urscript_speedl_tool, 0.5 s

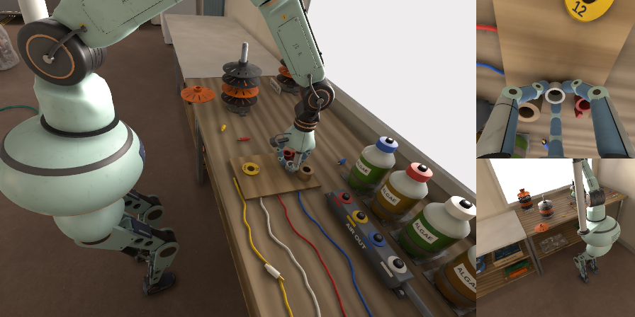R 219 496 531, 1 100 0, 9 0 100, 27, tips 0 -20 146, 17 10 145, -20 13 146. Base. Camera 1324, 7 67 74, 99 -10 0

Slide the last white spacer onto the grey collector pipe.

speedl(in_tool([0.001, 0.002, -0.054, 0.00, 0.00, 0.00]), a=5)
rq_move(234)
set_thumb([0.000, 0.000, 0.000])
set_index([0.000, 0.000, 0.000])
set_middle([0.000, 0.000, 0.000])
set_base([0.000, 0.000, 0.000])
